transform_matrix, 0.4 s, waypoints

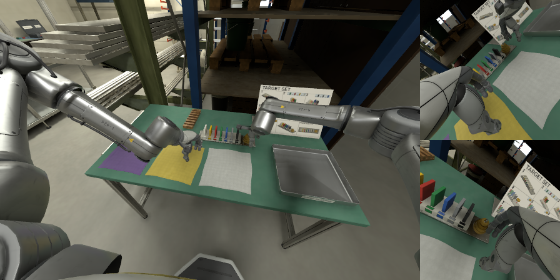R 706 -109 103, 2 0 -100, 99 -16 2, 53, tips 13 16 134, 26 86 136, 7 86 135, -11 43 71. L 527 162 151, -1 0 -100, -95 32 0, 60, tips 12 -12 134, 25 -90 135, 6 -86 135, -11 -43 71. Base. Head 10 44. Camera 137 15 634, 70 13 -70, 18 -98 0
right matrix: 0.158 0.987 0.023 0.706 0.987 -0.158 0.002 -0.109 0.006 0.022 -1.000 0.103; gripper: 0.053; thumb: 0.013 0.016 0.134; index: 0.026 0.086 0.136; middle: 0.007 0.086 0.135; ring: -0.011 0.043 0.071
left matrix: -0.323 -0.947 -0.006 0.527 -0.947 0.323 -0.004 0.162 0.006 0.005 -1.000 0.151; gripper: 0.060; thumb: 0.012 -0.012 0.134; index: 0.025 -0.090 0.135; middle: 0.006 -0.086 0.135; ring: -0.011 -0.043 0.071
base: 0.000 0.000 0.000
head: 0.176 0.768

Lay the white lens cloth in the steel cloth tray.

right matrix: 0.075 0.997 0.010 0.633 0.997 -0.075 0.002 -0.108 0.003 0.009 -1.000 0.095
left matrix: -0.134 -0.991 0.002 0.563 -0.991 0.134 -0.001 0.120 0.001 -0.002 -1.000 0.106; gripper: 0.055; thumb: 0.012 -0.014 0.134; index: 0.025 -0.087 0.135; middle: 0.007 -0.086 0.136; ring: -0.011 -0.043 0.072
head: 0.176 0.771
